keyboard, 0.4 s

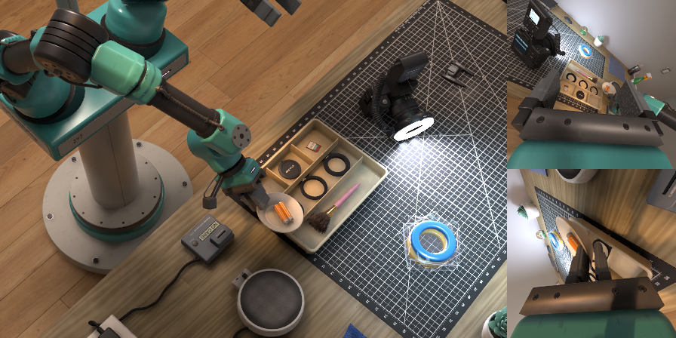R 74 1486 819, 58 70 -41, -69 69 21, 13. L 118 1243 1168, 73 28 -63, -48 -44 -76, 94. Camera 1590, 4 85 52, 100 -4 0

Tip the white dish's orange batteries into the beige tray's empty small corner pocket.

R> a68 f7 w37 k1 q5 j2 x4
